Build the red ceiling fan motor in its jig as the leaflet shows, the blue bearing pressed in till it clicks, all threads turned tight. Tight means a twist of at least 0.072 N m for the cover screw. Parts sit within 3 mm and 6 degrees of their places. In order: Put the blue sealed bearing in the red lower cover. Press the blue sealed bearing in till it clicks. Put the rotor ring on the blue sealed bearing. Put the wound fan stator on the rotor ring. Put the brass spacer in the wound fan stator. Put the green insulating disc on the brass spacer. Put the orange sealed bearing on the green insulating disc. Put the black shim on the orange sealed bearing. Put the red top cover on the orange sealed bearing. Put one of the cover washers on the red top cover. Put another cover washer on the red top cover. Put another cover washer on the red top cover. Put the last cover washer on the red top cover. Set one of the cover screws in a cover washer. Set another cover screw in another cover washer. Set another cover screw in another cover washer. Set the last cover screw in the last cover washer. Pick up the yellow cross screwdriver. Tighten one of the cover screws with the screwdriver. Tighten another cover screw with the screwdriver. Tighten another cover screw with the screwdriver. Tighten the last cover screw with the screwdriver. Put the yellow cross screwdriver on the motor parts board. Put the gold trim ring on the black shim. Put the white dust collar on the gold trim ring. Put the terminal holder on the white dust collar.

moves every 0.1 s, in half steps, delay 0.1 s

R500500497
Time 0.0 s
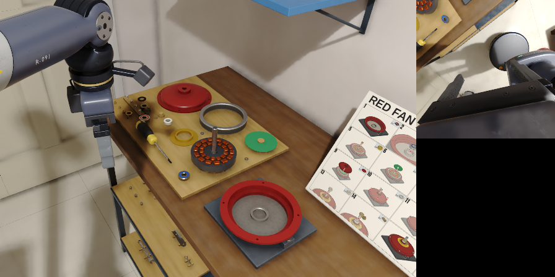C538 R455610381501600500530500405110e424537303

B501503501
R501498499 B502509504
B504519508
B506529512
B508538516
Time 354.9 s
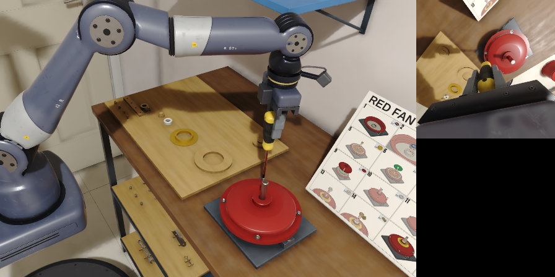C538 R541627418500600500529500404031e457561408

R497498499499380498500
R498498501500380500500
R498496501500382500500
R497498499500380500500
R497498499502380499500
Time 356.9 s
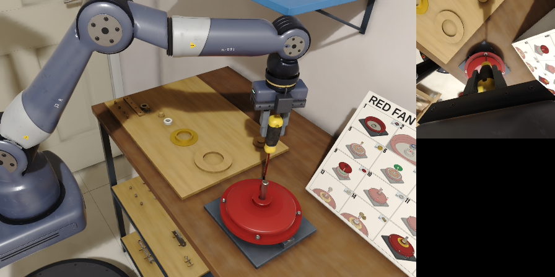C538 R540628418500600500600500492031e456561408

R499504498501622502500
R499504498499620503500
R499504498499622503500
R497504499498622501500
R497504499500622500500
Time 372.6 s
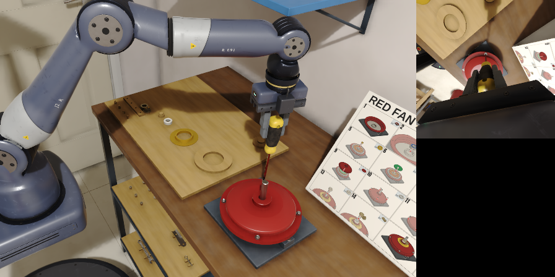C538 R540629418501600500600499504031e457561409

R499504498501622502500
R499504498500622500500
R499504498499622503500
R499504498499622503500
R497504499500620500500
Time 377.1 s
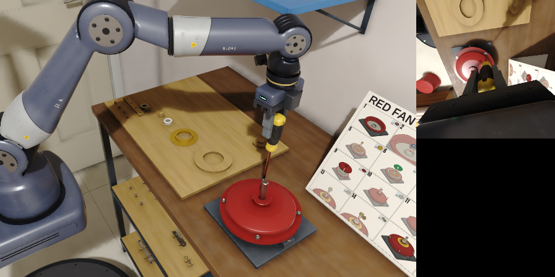C538 R540628418500600500556500583031e457561408

R496508497499430498500
R497510499500484500500
R500506500500544500500
R500506500500588500500
R500504500500610500500
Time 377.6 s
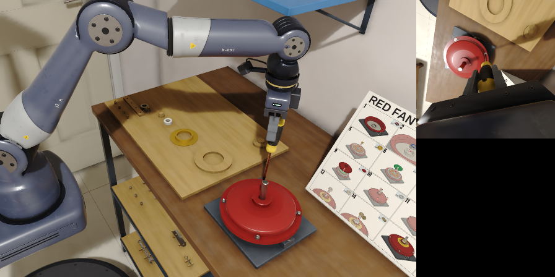C538 R540629418500600500539500592031e457561408

R499504498500614500500
R499504498500614500500
R499504498500614500500
R500504500500614500500
R500504500499614503500
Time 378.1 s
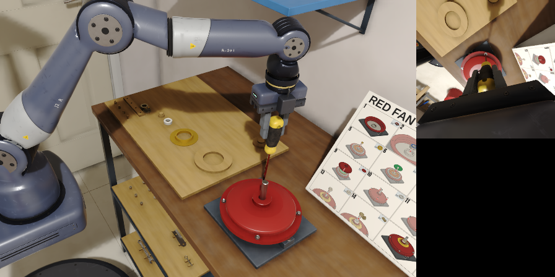C538 R540629418500600500597500522031e456561408

R500504500499616503500
R499504498500616500500
R497504499500614500500
R499504498500612500500
R499504498501614502500
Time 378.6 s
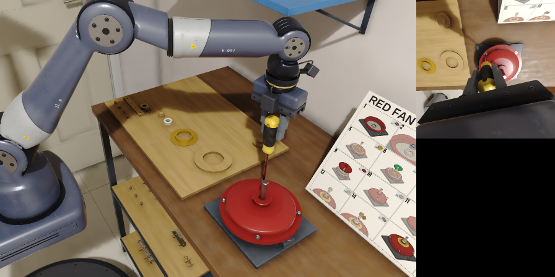C538 R540629418500600500567500426031e457561408

R499504498501616502500
R497502499499616503500
R497502499498614501500
R497502499500614500500
R497502499501606502500
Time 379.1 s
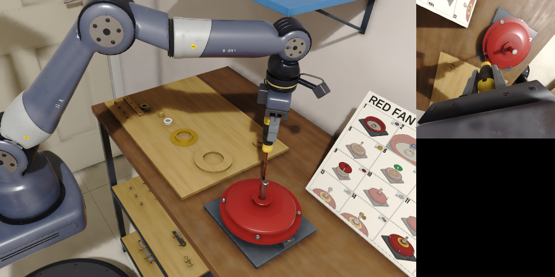C538 R540629418500600500468500405031e457561408

R497502499501568502500
hold
hold
hold
R497502499501538502500
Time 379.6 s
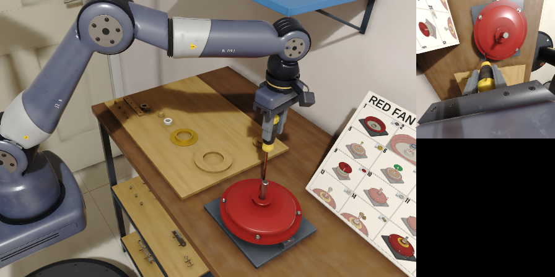C538 R540629417500600500426500432031e457561408

R497502499501576502500
R497502499501588502500
R497502499500582500500
R498502501500554500500
hold
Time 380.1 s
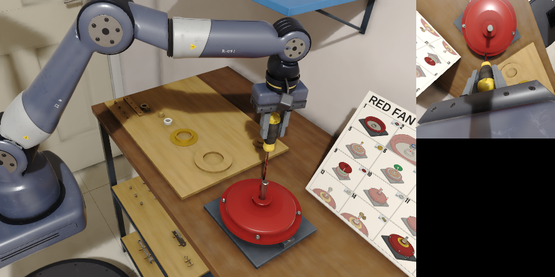C538 R540629417500600500401500484031e456561408

hold
hold
R497502499500544500500
R497502499501580502500
R497502499501562502500
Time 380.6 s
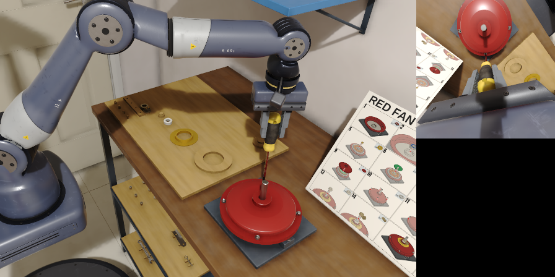C538 R540629417500600500401500512031e457561408

hold
R498502501500506500500
hold
R498500501
R496482500
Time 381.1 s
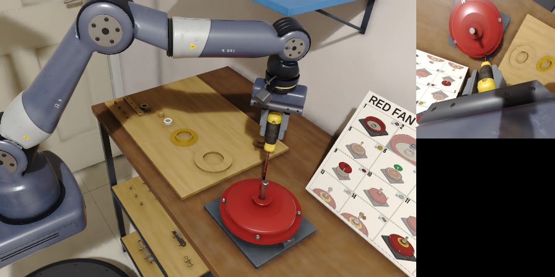C538 R540629417500600500404500529031e457561408

R488458503500500500500
R460428515500490500500
R426418526501478502500
R402444536500466500500
R387466543500456500500
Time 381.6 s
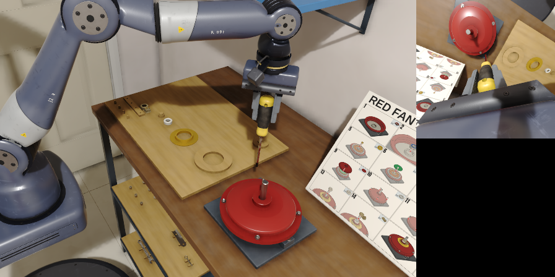C538 R530616422500600500402500518031e443551409

R379486544501446502500
R378500545501440502500
R381516544500440500500
R383530543500444500500
R390550539501454502500
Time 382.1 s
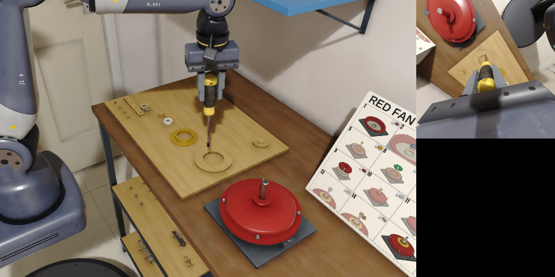C538 R501615433501600500404501472031e421541409

R404566535501464502500
R434578525501476502500
R462576514501488502500
R485558505
R496538500
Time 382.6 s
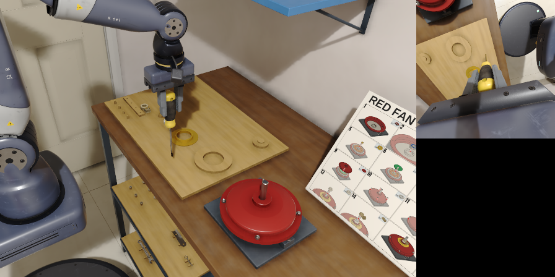C538 R479635441500600500417500444031e411539409

R499520498500500500500
hold
hold
R499500498500500500508
R498500501
